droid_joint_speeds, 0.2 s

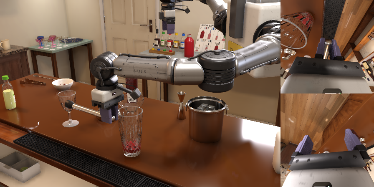R joints 34 108 -18 134 -68 91 -144, 286 -426 321, 0 0 -100, 0 100 0, 94. L joints 87 37 -86 66 87 -91 -17, 658 301 186, 0 0 -100, 72 69 0, 18. Torso joints 612. Base. Camera 694 1258 629, -13 -92 -36, -99 16 -4

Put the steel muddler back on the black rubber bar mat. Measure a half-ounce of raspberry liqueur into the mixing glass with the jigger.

[-0.01, -0.01, 0.01, 0.00, 0.00, 0.00, 0.00, 0.00, -0.36, -0.05, 0.00, -0.26, -0.15, 0.34, -0.08, 0.99, 0.000, 0.000, 0.000, 0.00]
